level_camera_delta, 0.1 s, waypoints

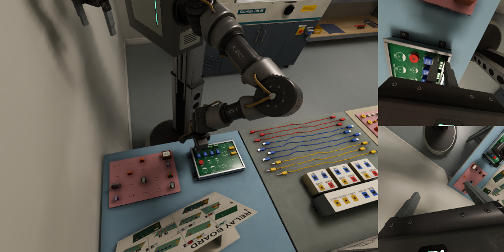R -285 300 625, 0 100 0, 88 0 -47, 110. L 76 755 434, 0 100 0, -24 0 97, 16. Camera 813, 4 80 60, 100 -5 0

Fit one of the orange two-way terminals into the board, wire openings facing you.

R500500500500500500500 L481486500
